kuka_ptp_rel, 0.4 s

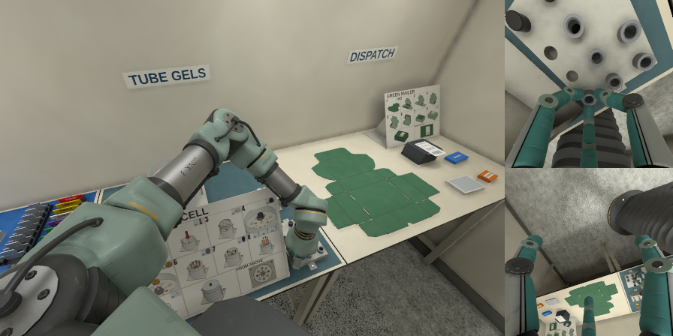R joints 6 115 19 106 -106 133 65, 309 -462 1345, 0 0 -100, 0 100 0, 142, tips 0 -82 147, 71 41 147, -71 41 147. L joints 89 20 -128 101 -117 62 23, 446 101 897, 1 0 -100, 70 -71 0, 17, tips 0 17 146, 14 -8 146, -14 -8 146. Torso joints 503. Base. Head 33 40. Camera 97 44 1547, 64 41 -65, 54 -84 0

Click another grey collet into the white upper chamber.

L: PTP_REL {A1 1.73, A2 0.04, A3 0.65, A4 0.63, A5 1.54, A6 1.06, A7 -0.98}
L: GRIP(2.0)
L: SET_thumb({thumb_x 0.0, thumb_y -0.9, thumb_z -0.2})
L: SET_index({index_x -1.6, index_y 0.5, index_z -0.7})
L: SET_middle({middle_x 1.1, middle_y 0.5, middle_z -0.7})
